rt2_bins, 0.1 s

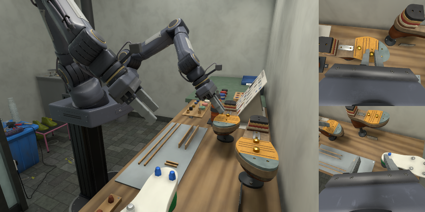R 505 -367 1067, 62 26 -74, 38 -93 0, 70. L 639 -32 978, 63 0 -78, 0 -100 0, 14. Base. Camera 728 -788 1249, -41 85 -33, 90 43 -2

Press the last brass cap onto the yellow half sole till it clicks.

0 128 128 128 128 128 128 92 128 128 128 128 128 128 254 128 128 128
